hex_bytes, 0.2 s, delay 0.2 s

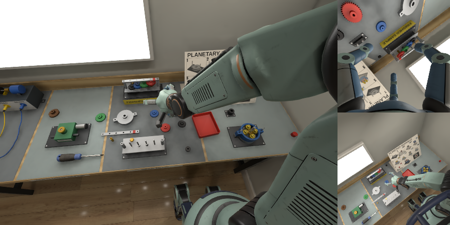R -37 509 379, -36 74 57, -49 -67 55, 102, tips 0 -59 147, 51 29 147, -51 29 146. Base. Head -6 58. Camera 700, 0 85 53, 100 0 0

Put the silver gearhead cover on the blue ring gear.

80580380480080080049580080080080080080080080080085892E7FF800800
